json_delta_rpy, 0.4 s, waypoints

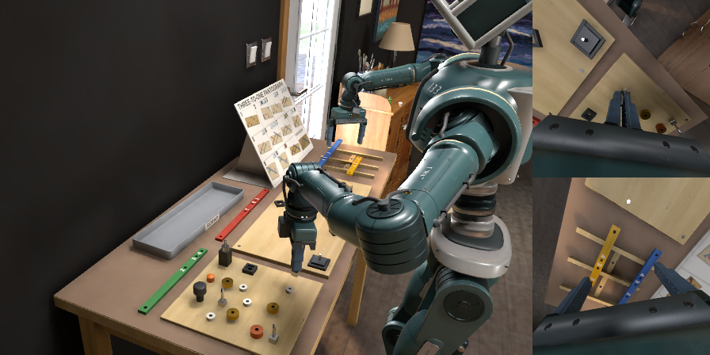R 389 -399 104, 1 0 -100, 76 65 0, 110. L 322 300 65, 1 0 -100, -48 88 0, 5. Base. Camera 102 1058 642, 33 -84 -43, -92 -39 4

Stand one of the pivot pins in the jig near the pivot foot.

{"right": {"position": {"x": 0.2, "y": -0.1, "z": -0.1}}, "left": {"position": {"x": 28.9, "y": -135.6, "z": 8.0}, "rotation": {"roll": 0.1, "pitch": 0.1, "yaw": -27.9}, "grip": 0.00}}
